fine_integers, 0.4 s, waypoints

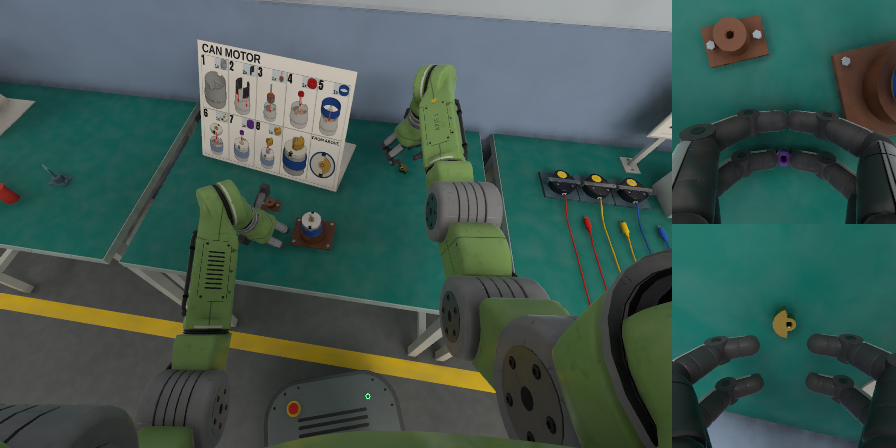R 689 -289 42, 17 3 -98, -17 98 0, 36, tips 18 -26 131, 18 26 131, -18 26 131, -18 -26 131. L 515 96 5, 30 -18 -94, -52 -85 0, 0, tips 19 8 130, 18 -4 131, -18 -12 130, -18 13 130. Base. Camera 102 -11 687, 52 -8 -85, -15 -99 0
68915,-28888,4170,-2575,29559,275,3551,1832,-2578,13078,1842,2573,13060,-1842,2564,13071,-1842,-2571,13083,51503,9594,462,28877,-8190,5198,0,1884,827,13025,1842,-421,13061,-1842,-1231,12989,-1842,1268,12988,0,0,0

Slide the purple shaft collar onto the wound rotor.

68907,-28872,4182,-2574,29562,271,3560,1832,-2592,13088,1842,2610,13048,-1842,2512,13086,-1842,-2557,13080,51455,7168,7875,29010,-7822,5237,17,1883,646,12915,1842,-70,12895,-1842,-1031,12917,-1842,1030,12913,-6,6,0
